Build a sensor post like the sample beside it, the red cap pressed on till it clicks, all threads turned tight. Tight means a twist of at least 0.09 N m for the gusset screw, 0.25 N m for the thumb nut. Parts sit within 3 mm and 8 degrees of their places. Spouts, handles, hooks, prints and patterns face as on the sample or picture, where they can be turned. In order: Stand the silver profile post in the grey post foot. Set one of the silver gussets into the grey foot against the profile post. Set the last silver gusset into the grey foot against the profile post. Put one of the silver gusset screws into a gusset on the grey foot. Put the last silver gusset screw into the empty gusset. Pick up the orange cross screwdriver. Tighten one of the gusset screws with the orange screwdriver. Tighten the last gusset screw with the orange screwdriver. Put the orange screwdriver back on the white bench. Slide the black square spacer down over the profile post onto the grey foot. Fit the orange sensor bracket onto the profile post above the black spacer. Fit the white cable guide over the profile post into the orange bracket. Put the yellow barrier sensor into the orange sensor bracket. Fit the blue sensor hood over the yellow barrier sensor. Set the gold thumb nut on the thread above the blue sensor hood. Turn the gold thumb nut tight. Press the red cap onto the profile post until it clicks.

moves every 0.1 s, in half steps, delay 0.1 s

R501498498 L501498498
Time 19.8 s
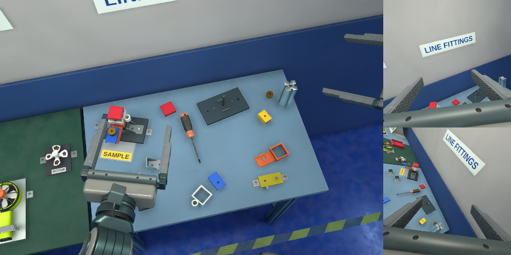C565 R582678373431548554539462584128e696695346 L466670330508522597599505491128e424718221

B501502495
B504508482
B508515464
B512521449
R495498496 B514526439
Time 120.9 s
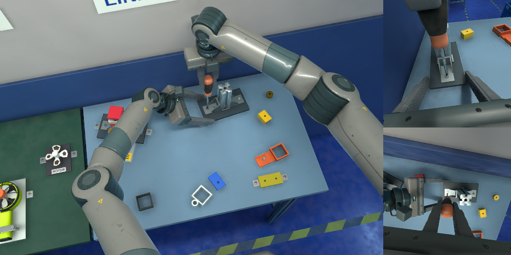C565 R506737397500600500595500533027e577680349 L506778397570567524533500405094e439706302

R505498494500356500500e496490500
R504496496500354502500
R505496494500354502500
R507496495500354500500
R507496495500354500500
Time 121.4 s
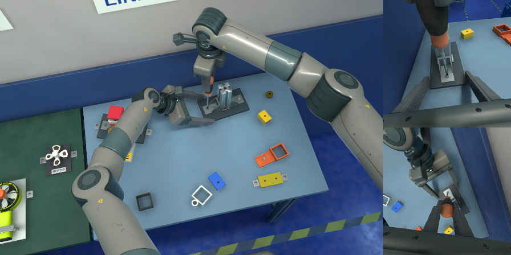C565 R507737397500600500524500597027e578678350 L507778397570567524533500405094e439706302

R504498496500354500500
R504496496500356502500
R506496499500356500500
R506496497500356500500e496496498
R506498499500354500500
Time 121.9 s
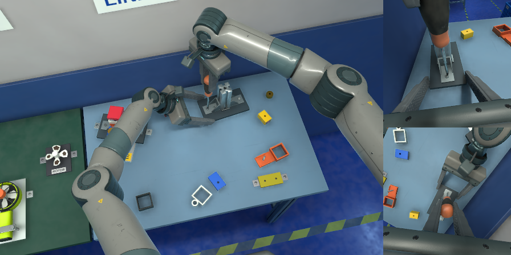C565 R507737396500600500431500573027e580675351 L507778397570567524533500405094e439706302

R504498498500354502500
R504498498500354502500
R504496498500362502500
R504496498502398500500
hold
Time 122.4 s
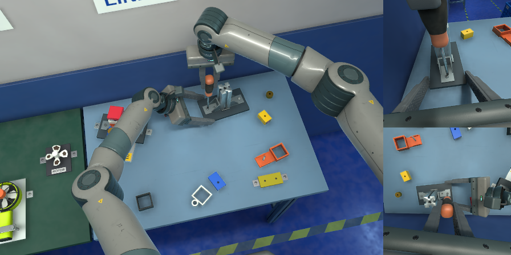C565 R507737397500600499401500484027e580674352 L507778397570567524533500405094e439706302

hold
R502498496500492500500
hold
hold
hold
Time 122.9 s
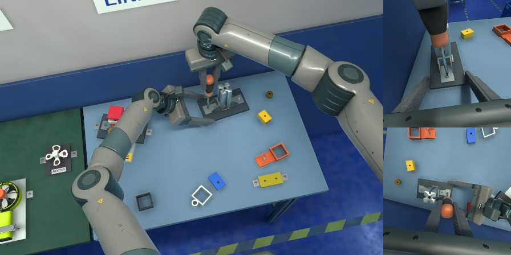C565 R507737397500600500406500467027e580673352 L507778397570567524533500405094e439706302

R502498498
R502498500
hold
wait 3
R504504498
R502512498500508500500
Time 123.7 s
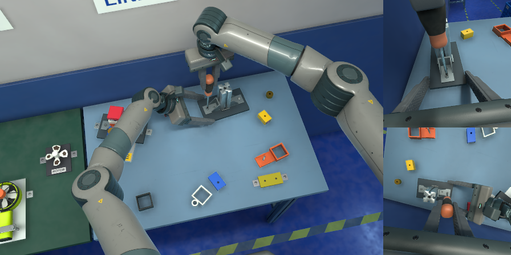C565 R507737397500600499406500467027e580673351 L507778397570567524533500405094e439706302

R502512496500544500500
R502506496500588500500
R502502496500622500500
R502502496500638500500
R502502496500644500500e485516494
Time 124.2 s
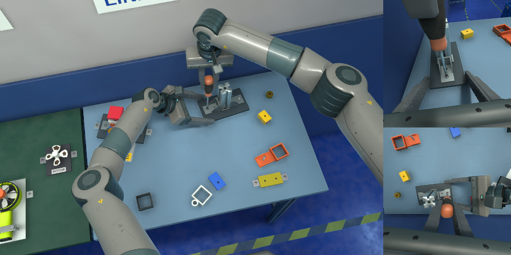C565 R507739397500600500400500503027e579674351 L506778397570567524533500405094e439706302

R502502496500646500500
R502502496500646500500
R502502496500646500500
R502502496500646500500
R502502496500646500500
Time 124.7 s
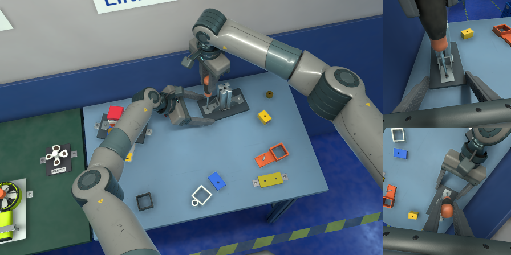C565 R507739397500600499447500585027e579677351 L507778397570567524533500405094e439706302

R502502496500646500500
R502502498500642500500e485516492
R502502498500616500500
R502502496500588500500
R504502496500566500500
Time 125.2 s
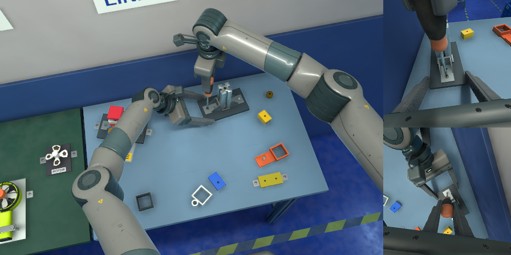C565 R506739397500600499539501592027e578679350 L507778397570567524533500405094e439706302

R504502496500556500500
R504502496500550500500
R502502496500554498500
R502502496500578498500
R502502498500602498500
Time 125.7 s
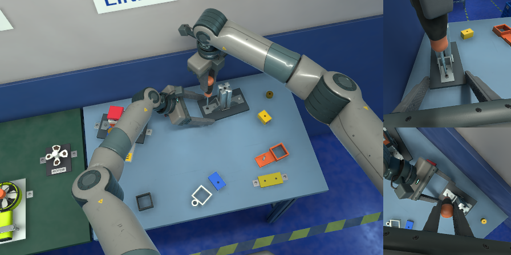C565 R506739397499600500573501569027e578680350 L507778397570567524533500405094e439706302

R504502498500600500500
R504502498500582500500
R504502496500564500500
R504502496500554500500
R504502496500550500500
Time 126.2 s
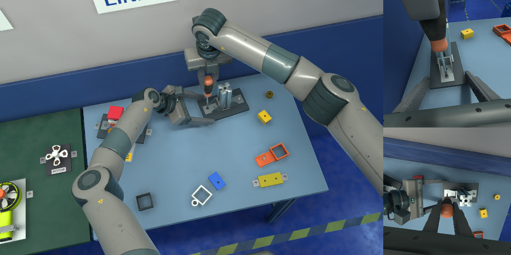C565 R506739398500600499599500517027e576681349 L507778397570567524533500405094e439706302

R504502496500554500500e489512493
R504502496500578500500
R504502496500608500500
R504502496500630500500
R504502496500640500500
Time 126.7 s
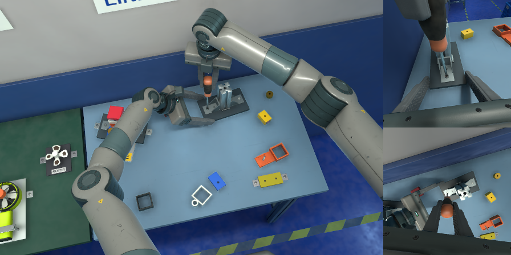C565 R507739398500600500596500471027e576683349 L507778397570567524533500405094e439707302

R504502496500644500500
R504502496500638500500
R504502496500602500500
R504502496500560500500
hold
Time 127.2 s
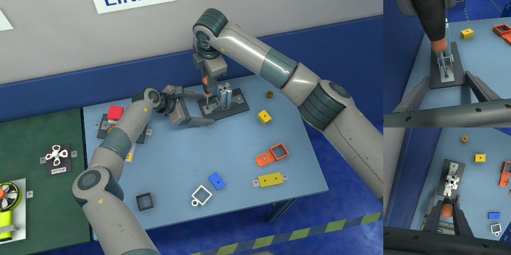C565 R507739398500600500535500406027e575685348 L506778397570567524533500405094e439707302

hold
hold
hold
R502496496
R502488496500492500500
R502488498500456500500
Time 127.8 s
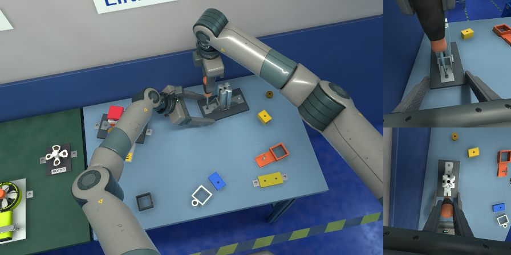C565 R507739398500600500524500403027e575686347 L507778397570567524533500406094e439707302

R502488498500412500500e490484499
R502492498500380500500
R500494496500364500500
R500496496502358500500
R502496496502356502500
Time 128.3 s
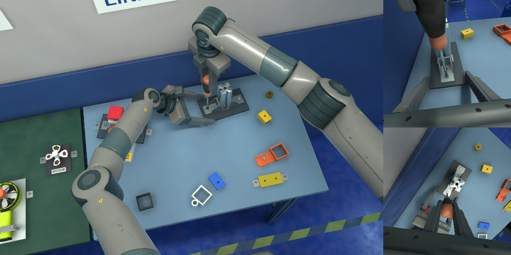C565 R507738398500600499572499430027e575683348 L506778397570567524533500405094e439706302

R505498494500354502500
R503496494500354502500
R503496494500354500500
R503496494500354500500
R504498496500354500500e494488499
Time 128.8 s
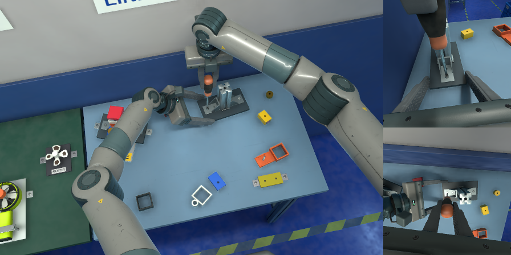C565 R506737397500600500597500523027e577680349 L506778397570567524533500405094e439706302

R504496496500356502500
R504496496500356502500
R505496494500354502500
R505498494500354500500
R504498496500354500500
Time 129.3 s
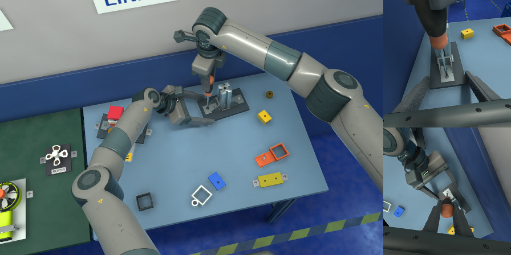C565 R507737397500600500534500594027e578678350 L506778397570567524533500405094e439706302

R504498496500356500500
R504496496500356502500
R504496496500354502500e494494499
R504496496500354502500
R504498498502354500500
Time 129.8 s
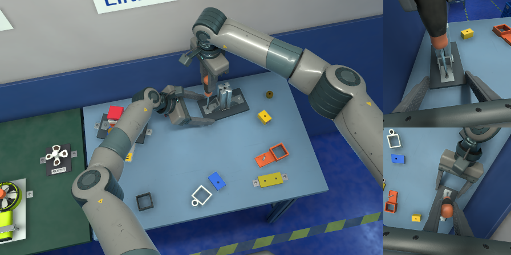C565 R507738397500600499439500579027e579675351 L506778397570567524533500405094e439706302

R504496498502354500500
R504496498502354500500
R504496498500362500500
R504496498500400500500
R504498498500442500500
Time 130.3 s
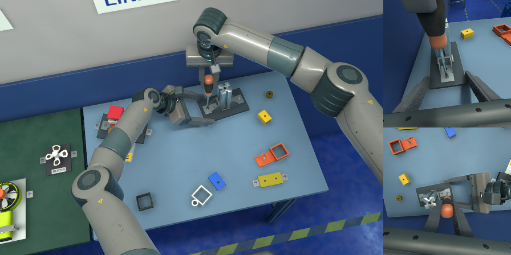C565 R507737397500600500400500492027e580674351 L506778397570567524533500405094e439706302

hold
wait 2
R502496496
R502498496
R502504496
R502512496500508500500
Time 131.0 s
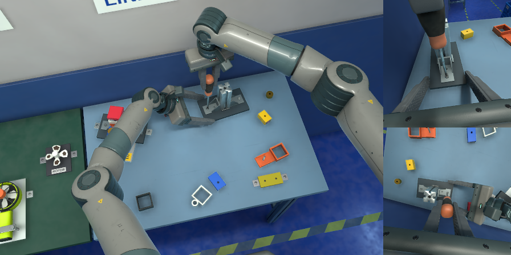C565 R507738397500600500406500467027e580673351 L506778397570567524533500405094e439706302

R504512496500544500500
R504508496500588500500
R504506496500622500500e493518493
R504506496500638500500
R502506496500644500500
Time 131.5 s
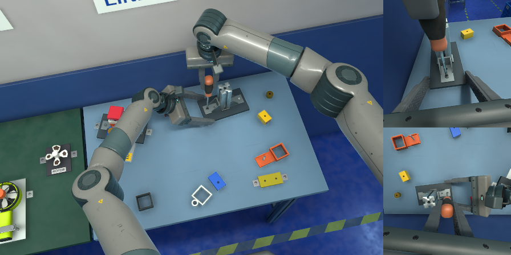C565 R507739397500600500400500503027e579674351 L506778397570567524533500406094e439706302

R502506496500646500500
R502506496500646500500
R502506496500646500500
R502506496500646500500e487520493
R502506496500646500500
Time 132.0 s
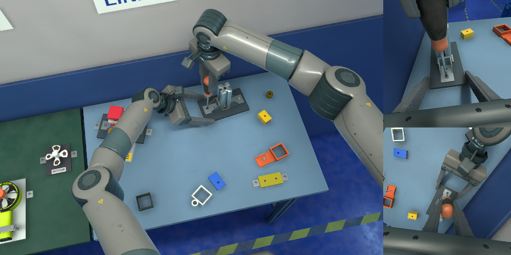C565 R507739397500600500447500585027e579676351 L506778397570567524533500406094e439706302

R502506496500648500500
R502506496500642500500
R504506496500618500500
R504506496500588500500
R504506498498566500500
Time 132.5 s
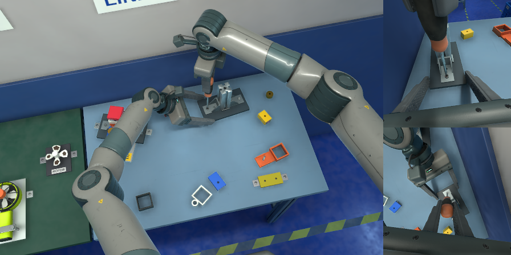C565 R506739397500600500539500592027e578679350 L507778397570567524533500406094e439706302

R504506498498556500500
R502506496498552500500
R502506496500550498500
R502506496500548500500
R504506496500548500500
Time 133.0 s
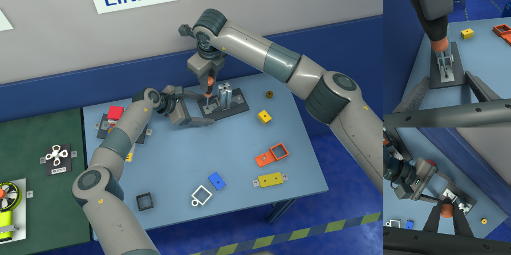C565 R506739397500600500573501569027e577680350 L507778397570567524533500406094e439706302

R504506496500548500500
R504506496500548500500
R504506496500550500500
R504506496500554500500
R504506498500578500500e485514492
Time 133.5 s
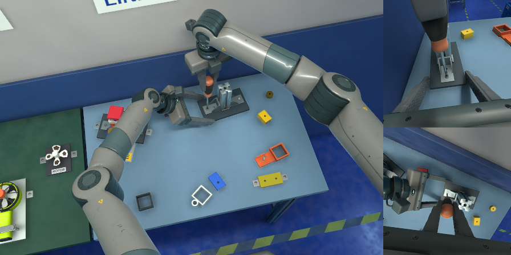C565 R506739397500600500591500542027e577680349 L507778397570567524533500406094e439706302

R504506498498606500500
R504506498498630500500
R504506496500642500500
R504506496500646500500
R504506496500646500500
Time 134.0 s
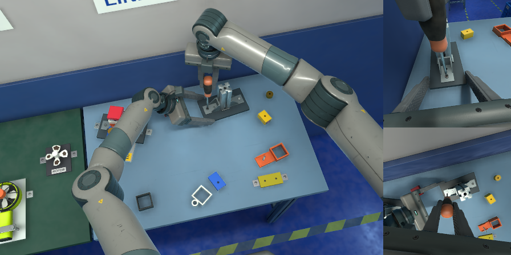C565 R507739398500600500596500473027e576683349 L507778397570567524533500406094e439706302

R504506496500646500500
R504506496500638500500e479520490
R504506496500602500500
R504506498500560500500
hold
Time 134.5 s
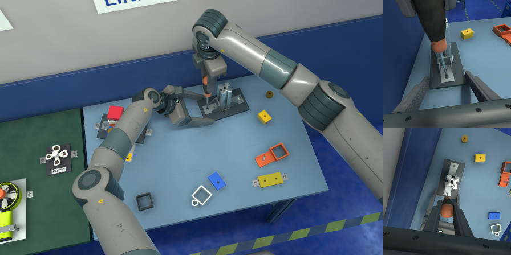C565 R507739397500600500535500406027e575686347 L507778397570567524533500406094e439706302

hold
hold
R502506496
R502506496500500500500
hold
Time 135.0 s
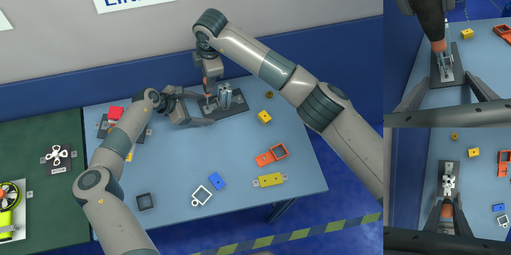C565 R507739398500600500524500403027e574686347 L507778397570567524533500406094e439706302

hold
R504498496
R504490496500492500500
R502488496500456500500
R502488496500412500500
R502492496500380500500
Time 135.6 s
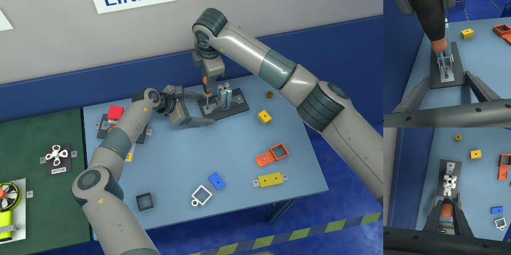C565 R507738398500600499536500407027e574686347 L506778397570567524533500405094e439706302

R502494496500364502500
R502496496500358502500
R502496496500356502500
R502496496502354502500
R502496496502354502500
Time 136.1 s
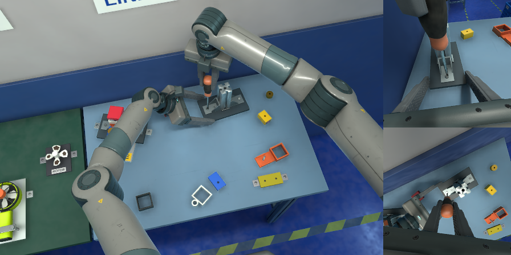C565 R507738397500600499596500473027e576682349 L506778397570567524533500405094e439706302

R502496496502354502500e496488504
R503498494500354500500
R502498496500356500500
R502496496500356500500
R504496496500356502500
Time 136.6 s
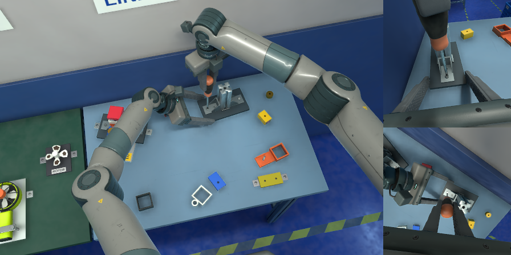C565 R506738397500600500575500567027e577680350 L506778397570567524533500405094e439706302

R504496496500354502500
R505498494500354502500
R505498494500354500500
R505496494500354500500e494494497
R504496496502354500500
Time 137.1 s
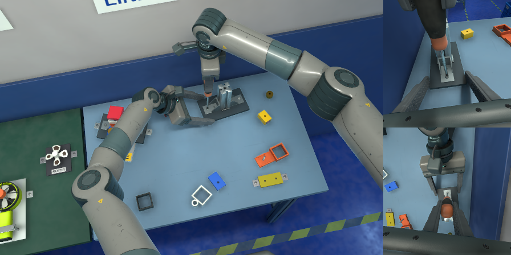C565 R507738397500600499484501599027e578677351 L506778397570567524533500405094e439706302

R504496496500354502500
R504496498500356500500
R504496498500356500500
R504498498500356500500
R504498496500354500500
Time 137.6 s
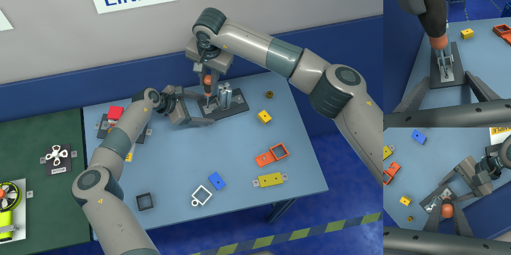C565 R507738397500600500408500540027e579675351 L506778397570567524533500405094e439706302

R506496499500362500500
R504496498500398502500
hold
hold
R502498496500492500500
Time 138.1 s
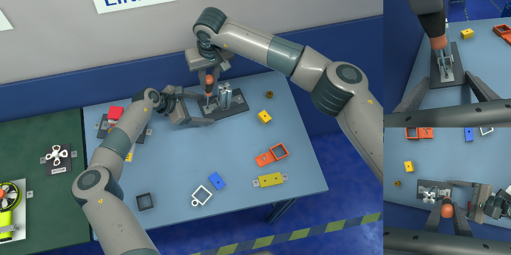C565 R507738397500600499405500469027e579673351 L506778397570567524533500405094e439706302

hold
hold
hold
R504504496
R504512496502508500500
R504512496502544500500
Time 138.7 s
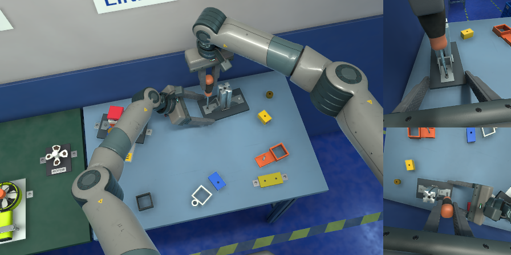C565 R507738397500600499406500467027e579673351 L506778397570567524533500405094e439706302

R504508496500588500500e491518493
R504506496500622500500
R502506496500638500500
R502506496500644500500
R502506496500646500500
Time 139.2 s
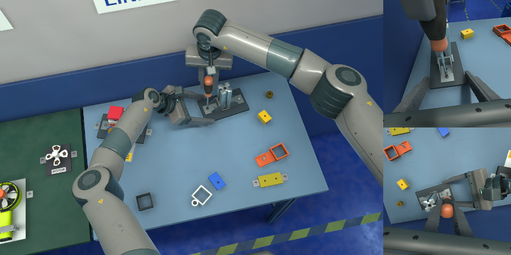C565 R507739397500600500402500522027e579675351 L507778397570567524533500406094e439706302

R502506496500646500500
R502506496500646500500
R502506496500646500500
R502506496500646500500e487522491
R502506496500646500500
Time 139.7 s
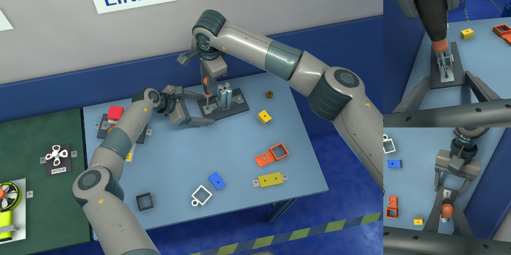C565 R506739397500600500465500594027e578677351 L507778397570567524533500406094e439706302

R502506498498648500500
R504506498498648500500
R504506496500642500500
R504506496500618500500
R504506496500588500500
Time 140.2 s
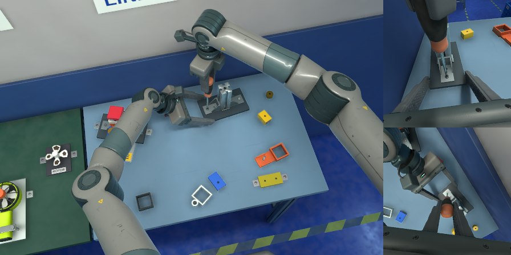C565 R506739397500600500559500580027e577680350 L507778397570567524533500406094e439706302

R504506496500566500500
R502506496500554500500
R502506496500552500500
R504506496498554500500
R504506498498578500500
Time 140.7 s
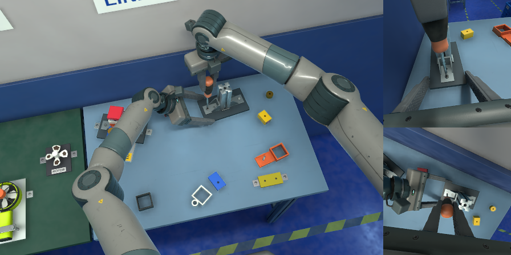C565 R506739397500600500591500542027e577681349 L507778397570567524533500406094e439706302

R504506498500608500500
R504506496500630500500e485520490
R504506496500642500500
R504506496500644500500
R504506498500646500500
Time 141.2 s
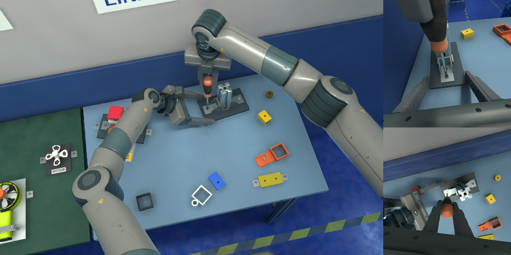C565 R506739397500600500596500473027e576683348 L507778397570567524533500406094e439706302

R504506496500646500500
R504506496500640500500
R504506496500604500500
R502498498500484500500 L502498498
hold
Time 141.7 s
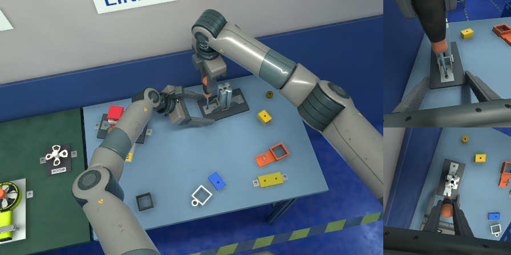C565 R507739397500600500536500407027e575685347 L506778397570567524533500405094e439707302

R502498498500446500500
hold
hold
R504502496
R504504496500500500500
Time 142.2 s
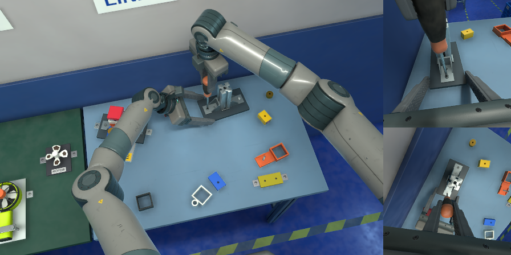C565 R506739397501600500555500416027e575684348 L507778397570567524533500406094e439707302

R504506496500514500500
R504506496500530500500
R504506498500544500500
R504506498500548500500
R504506498500538500500
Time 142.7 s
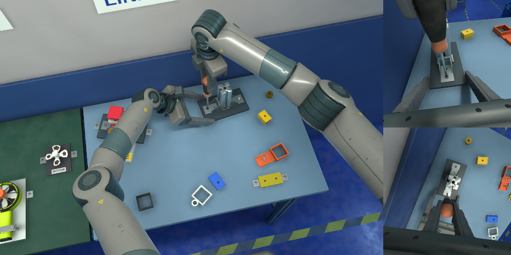C565 R507739397500600500545500411027e575685348 L507778397570567524533500406094e439707302

hold
hold
hold
hold
hold
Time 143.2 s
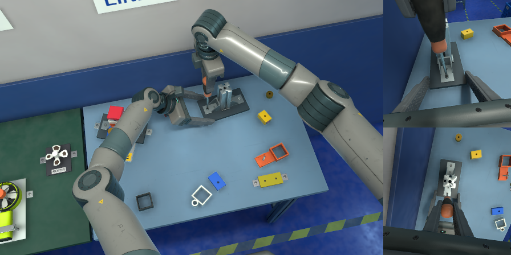C565 R507739397500600500531500405027e574685347 L507778397570567524533500405094e439707302

R504504498500494500500
R504502496500486500500
R504500496500484500500
hold
hold
hold
